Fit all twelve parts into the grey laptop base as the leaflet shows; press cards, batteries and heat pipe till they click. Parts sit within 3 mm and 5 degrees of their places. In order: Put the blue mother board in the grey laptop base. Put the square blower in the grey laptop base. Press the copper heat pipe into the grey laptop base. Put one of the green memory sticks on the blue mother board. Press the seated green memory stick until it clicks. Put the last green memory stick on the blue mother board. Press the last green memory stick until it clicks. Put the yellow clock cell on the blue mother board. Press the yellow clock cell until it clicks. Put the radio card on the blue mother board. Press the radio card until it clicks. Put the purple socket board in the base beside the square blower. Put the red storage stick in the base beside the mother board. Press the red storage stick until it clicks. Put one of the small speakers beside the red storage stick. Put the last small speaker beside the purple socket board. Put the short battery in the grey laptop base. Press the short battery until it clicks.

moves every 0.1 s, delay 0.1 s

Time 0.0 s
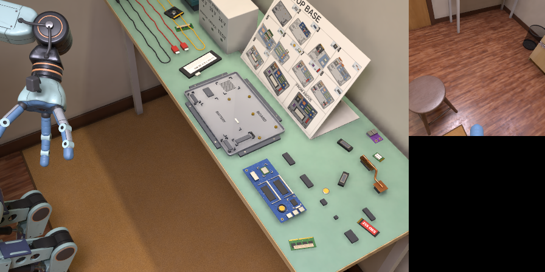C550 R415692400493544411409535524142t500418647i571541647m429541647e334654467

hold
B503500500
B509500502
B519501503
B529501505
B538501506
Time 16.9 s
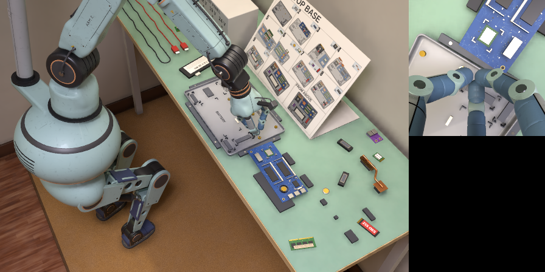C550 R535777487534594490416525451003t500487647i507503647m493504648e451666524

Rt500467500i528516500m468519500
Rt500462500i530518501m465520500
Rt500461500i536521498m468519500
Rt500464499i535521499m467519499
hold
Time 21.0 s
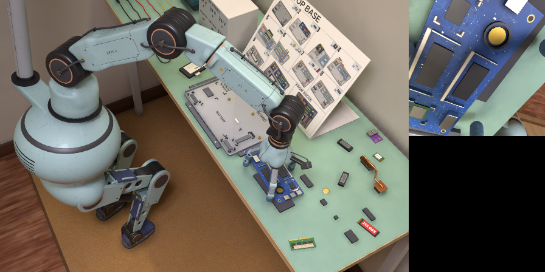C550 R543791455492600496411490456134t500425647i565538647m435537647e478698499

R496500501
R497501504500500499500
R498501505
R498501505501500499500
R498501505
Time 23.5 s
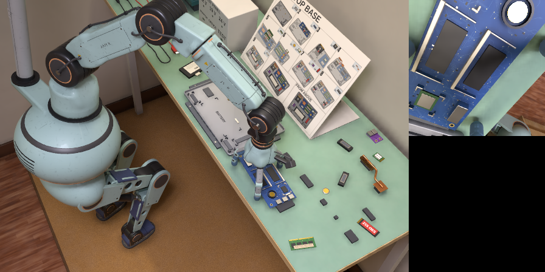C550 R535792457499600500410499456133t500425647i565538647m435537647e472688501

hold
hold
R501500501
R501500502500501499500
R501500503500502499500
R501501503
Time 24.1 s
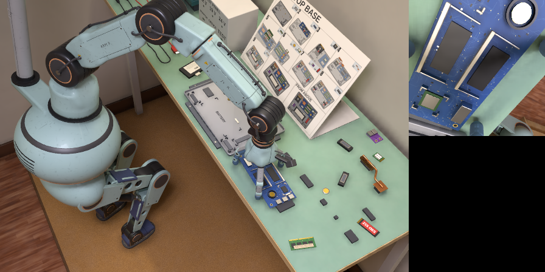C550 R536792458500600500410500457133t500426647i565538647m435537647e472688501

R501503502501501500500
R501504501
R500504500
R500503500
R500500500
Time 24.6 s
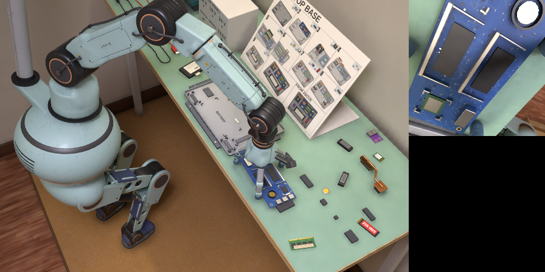C550 R536794459500600501409501458133t500426647i565538647m435537647e472689501

hold
Ri499500500
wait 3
Rt500501500i499499500m501500500
Rt500505500i496497500m505498500
hold
Ri495497500m504498500
Rt500502500i495497500m504497500
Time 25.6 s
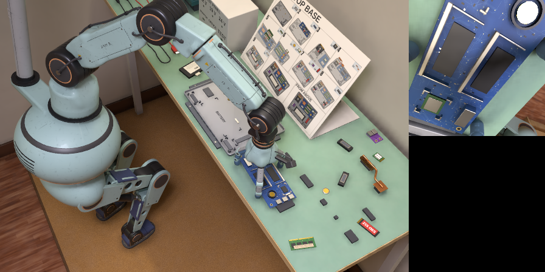C550 R536793459500600501409501458123t500431647i561535646m440535647e472689501

Ri495497500m504497500
Rt500497500i495497500m505497500
Ri495497500m505497500
Ri494497500m505497500
Ri494497501m505497501
Ri494497501m505497501
Ri494497501m505497501
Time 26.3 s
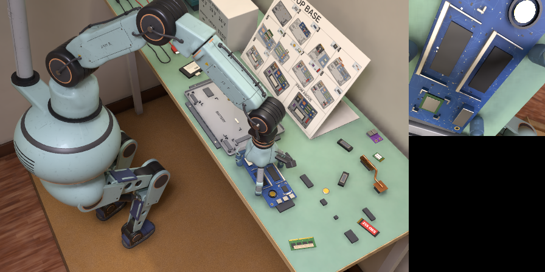C550 R536793459500600501409500458116t500428647i554531646m446531646e472689501

hold
R500501500i495497500m504498500
R500501500500500499500m504498500
Ri496497500m504498500
Ri495497500
Ri495497500m504497500
Rm504497500
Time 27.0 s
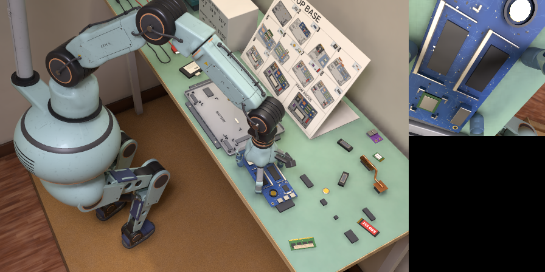C550 R536793459501600501409501458109t500428647i548528646m449530647e472689501

Ri495497500m505497500
Rm505497500
Ri500499500
Rm505497500
Rm505497500
hold
Rm505497500
hold
Rt500513500i495497500m505497500
Rt500518501i489493500m510494500
Rt500521500i483490498m515491498
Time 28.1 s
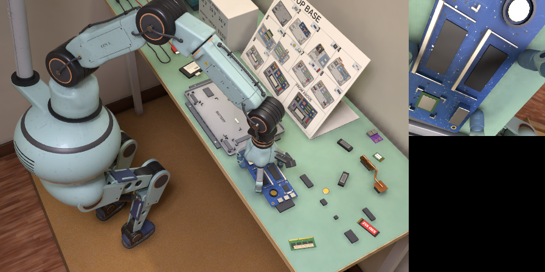C550 R536793459501600501409501458102t500428646i546527646m455526646e472688501

Rt500518501i484488498m515489498
R500499500t500518501i489488498m512488498
R500496500i495488499m506488499
R500493500t500514501i499494500m502494500
R500490500t500511501i501496500m499496500
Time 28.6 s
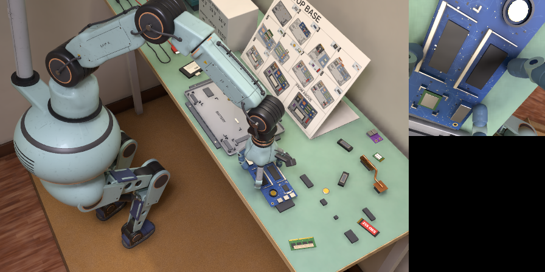C550 R536792459501600501409501458083t500434646i534524646m467524645e471688501

R500489500
Rt500515501i494492499m505492499
R500498500t500521500i491489498m509489498
Rt500522500i489488498m510488498
hold
R500497501
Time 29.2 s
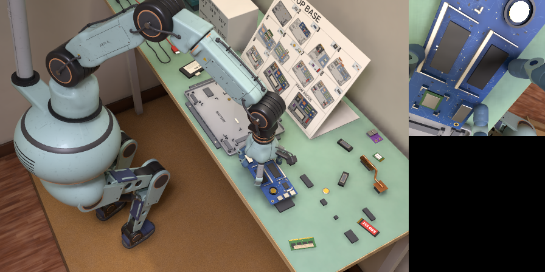C550 R536789459501600501409501458082t500436646i534526646m467525646e470687502

R499493504
R499489510
R498488517499500499500
R497489524498499498500
R496490531498499497500
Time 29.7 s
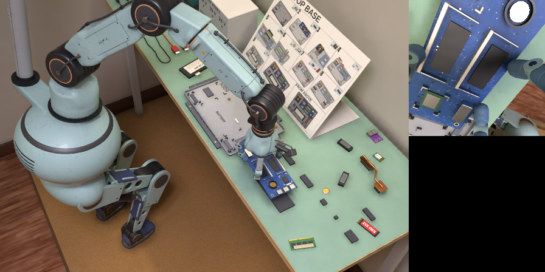C550 R536785462501600500409501458082t500436646i533526647m467525646e468683505

R495492535499499496500
R495495536499499497500
R495497536500499498500
R496498536500499499500
R496499536501498500500
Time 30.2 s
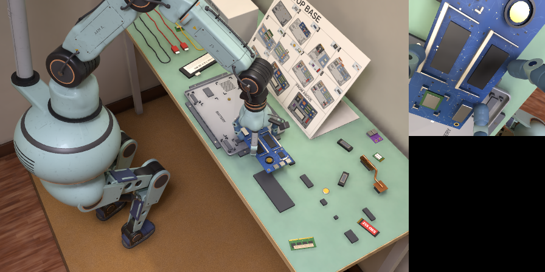C550 R534781479507600497410505456082t500436646i533526647m467525646e462674517

R496500536
R496502537501499500500
R496503536502499500500
R496505536503498500500
R495507535503498500500
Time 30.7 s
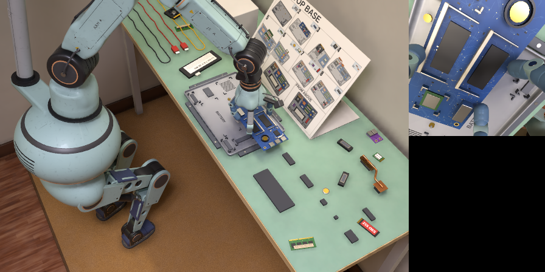C550 R532782501507600499411506454082t500436646i533526647m467525646e458671526

R496509531503499500500
R497510525
R498511517
R499512510501499500500
R500508504
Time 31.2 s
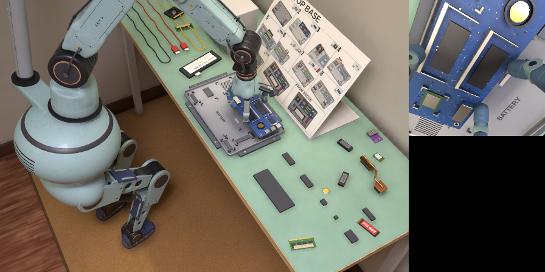C550 R530787516507600502412507453082t500436646i533526647m467525646e458671531

R500503502
hold
hold
hold
R500500499
R500502499500501499500
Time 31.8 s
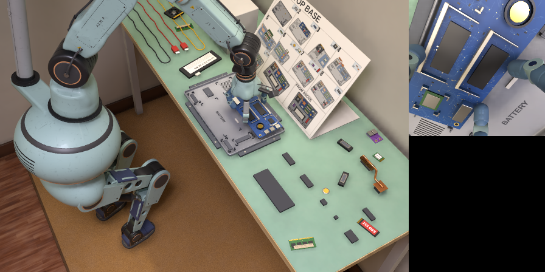C550 R530789517507600503413508452082t500436646i533526647m467525646e459672531

R500504499
R499505500500500499500
R499505500
R500503500
R500500500
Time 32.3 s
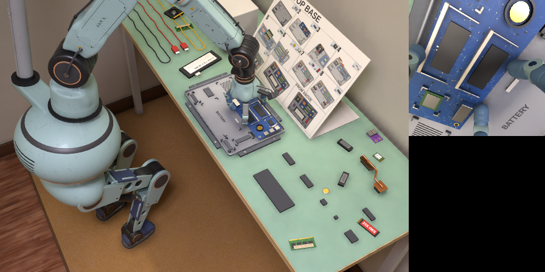C550 R530791517508600503412509453081t500436646i532526647m467525646e460672531

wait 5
Ri490490497m510490497
Rt500514501i499495500m501495500
Rt500503501i515505501m485505501
Rt500496501i525510500m474508501
Rt500494500i527511499m471509499
Ri520506498m477507498
Ri508501499m489504498
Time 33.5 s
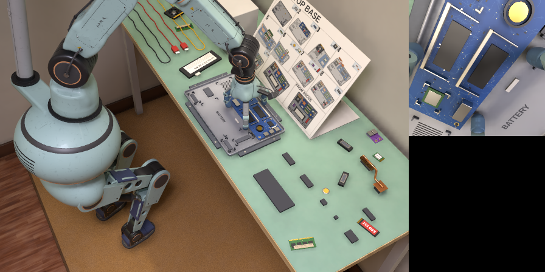C550 R530791517508600503412509453116t500432647i555535647m444533647e460672531

Rt500499500m499501500
Rt500501500i499499500m503499500
Rt500501500
R500498500
R500491500
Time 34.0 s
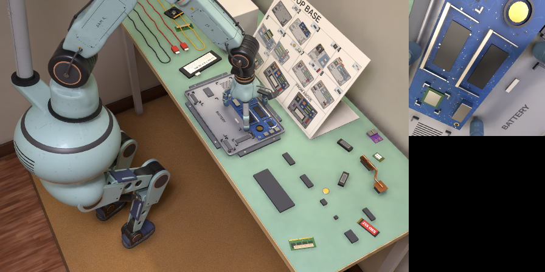C550 R530791517508600503412509453121t500432646i559535646m440534646e460672531

R500486500
R500490500
hold
hold
R499499501i499499500m502499500
R494490507500499500500t500511500i489494500m512494500
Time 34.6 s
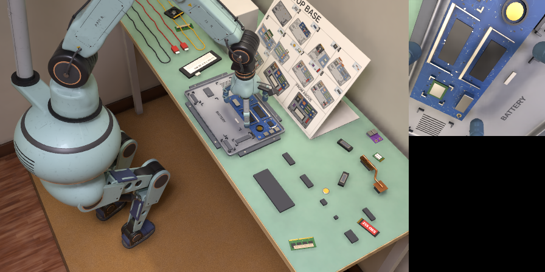C550 R530787517508600503412509453121t500432646i559534646m440534646e458671531

R487481515500495498500m512493500
R475478529498484494500t500510500i489494500m512493500
R465481541496473489500t500505500i490494500m511493500
R460485548494464487500t500504500i491494500m505497500
R459489552493458487500t500505500i496497500m505497500
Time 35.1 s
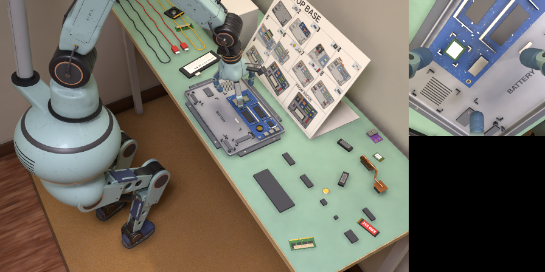C550 R523779527514599503422513439096t500443646i548528646m453527646e442662537

R462492553493455489500t500507500i496498500m503498500
R463494554493454491500t500504500i499500500m501500500
R466495554492454493500t500508500i485491498m515492498
R468496555492454495500t500504500i499499500m501499500
R470498556492453496500t500514498i485491497m516491497
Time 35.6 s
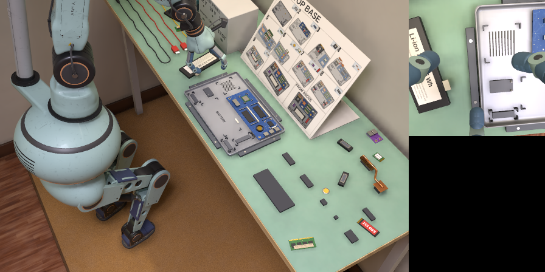C550 R501774558532594510502510400077t500451646i539523646m461523646e419655540

R471499557491453496500t500501500i506503501m494503501
R473500557492454495500m495503501
R475500558492453494500t500494501
R477501558492454494500
R477503561491453495500
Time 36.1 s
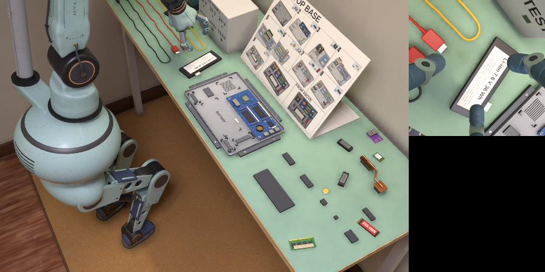C550 R486773588528594520577490437073t500455646i539522647m462522646e416654540

R479504562490453497500
R482505561488455499500
R483507563486455502500
R485509562484457504500
R487512559485460506500
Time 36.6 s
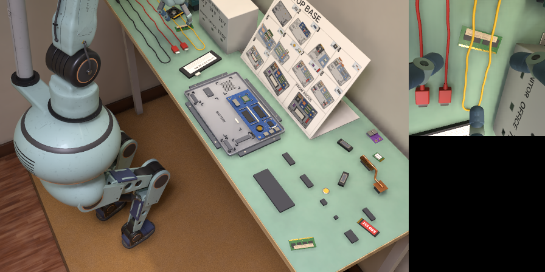C550 R475775621514597518596482520075t500454646i540523647m461523647e426660554

R489513552487466506500
R492514541491476505500
R495513527495486503500
R497513516498493501500
R499512509500497500500
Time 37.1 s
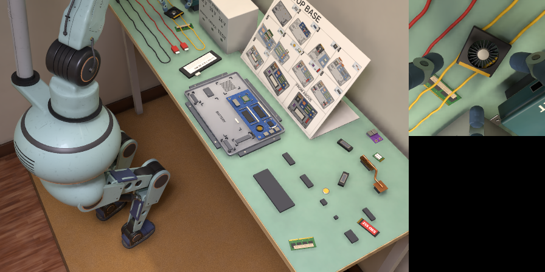C550 R470782645500600500573500569075t500454646i540523647m461523647e435675578

R500507504
hold
hold
hold
R500502500
R499505500
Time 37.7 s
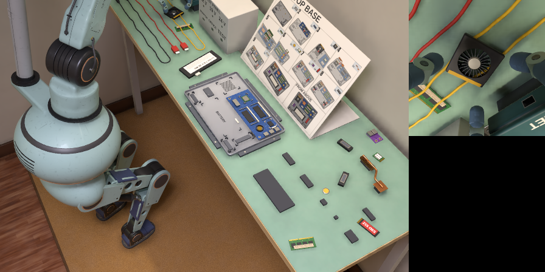C550 R469785647500600500571500571075t500454646i540523647m461523647e436678580

R499506500
R499505500
R499505499
R499506499
R499506500
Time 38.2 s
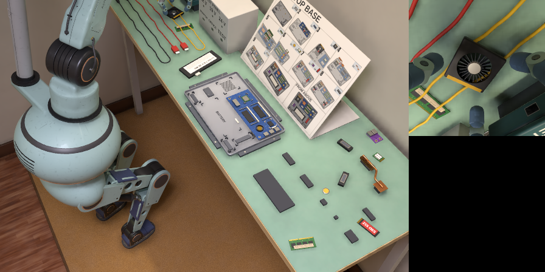C550 R469788647500600500571500570075t500454646i540523647m461523647e437678581

R499506501
R499505500
R499505500
R500506500
R500506500
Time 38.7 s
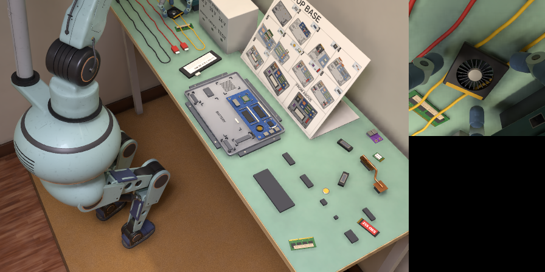C550 R468791647500600500571500570075t500454646i540523647m461523647e437679582

R500506500501500500500
R500505500
R500500500500500500500i500501500
hold
R500500500
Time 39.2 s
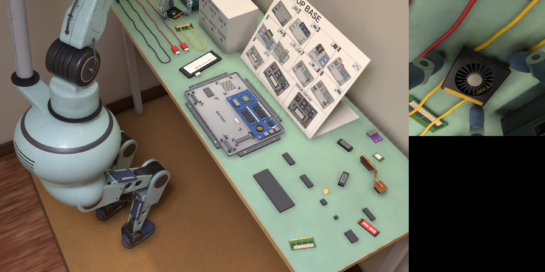C550 R468793647500600501571499570075t500454646i540523647m461523646e437680583

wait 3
Rt500502500i498499500m502499500
Rt500505500i496497500m504498500
hold
Rt500505500i496497500m504497500
Rt500505500i495498500m504497500
Rt500505500i495498500m504497500
